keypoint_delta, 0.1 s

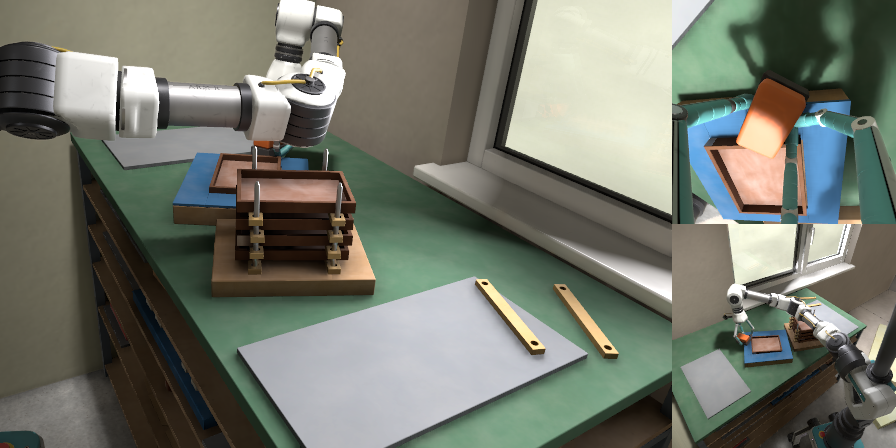R -104 433 1223, -10 99 -12, 84 2 -55, 35, tips 0 -44 198, 5 13 194, -4 13 194. Base. Camera 1290, 4 44 90, 100 -8 0

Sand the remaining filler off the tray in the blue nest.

R481498508516500498494500519t500536491i489484493m506473492 B500500500
